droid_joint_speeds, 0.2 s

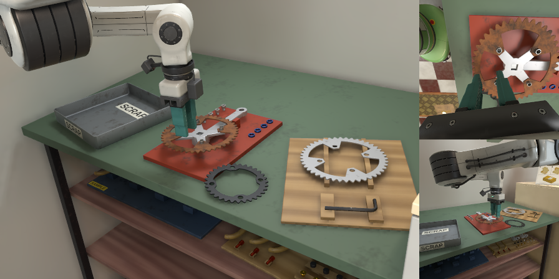R joints -87 80 101 127 -75 -87 22, 616 125 95, 0 0 -100, 89 45 0, 29. Torso joints 523. Base. Camera 131 -680 575, 49 72 -48, 80 -60 -9

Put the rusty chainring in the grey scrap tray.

[-0.23, 0.08, 0.13, 0.22, -0.01, 0.09, 0.59, 0.70, -0.002, 0.000, 0.000, 0.00]
